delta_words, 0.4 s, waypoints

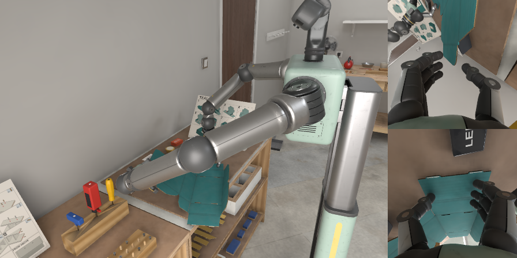R 64 802 1341, 2 97 -25, 99 -6 -14, 72, tips 0 -45 144, 23 47 146, 0 45 146, -23 45 146. L -221 646 1026, 13 38 92, -68 71 -20, 38, tips 0 28 145, 23 -27 147, 0 -27 147, -23 -27 146. Base. Camera 1654, -1 40 92, 100 3 0

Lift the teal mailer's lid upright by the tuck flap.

R right 3 down 9 near 1 tipright 1 open 1t500498501i500498501m500500500r500500500 L left 1 down 4 away 8 tipaway 0 close 1t500500500i500500500m500501500r500500500 B500500500
